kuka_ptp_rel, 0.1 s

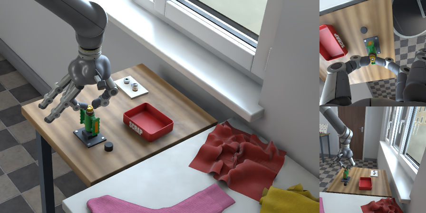R joints -33 35 -58 118 25 58 159, 510 -117 112, 0 0 -100, -73 68 0, 10, tips 0 -18 158, 30 122 160, 0 15 161, -30 125 157. Torso joints 669. Base. Camera -487 -713 1007, 74 29 -60, 42 -91 8

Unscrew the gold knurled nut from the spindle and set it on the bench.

GRIP(0.0)
SET_thumb({thumb_x 0.0, thumb_y 2.8, thumb_z -1.1})
SET_index({index_x 0.0, index_y -4.0, index_z 3.4})
SET_middle({middle_x 0.0, middle_y -4.2, middle_z -2.1})
SET_ring({ring_x 0.0, ring_y -1.7, ring_z 1.2})
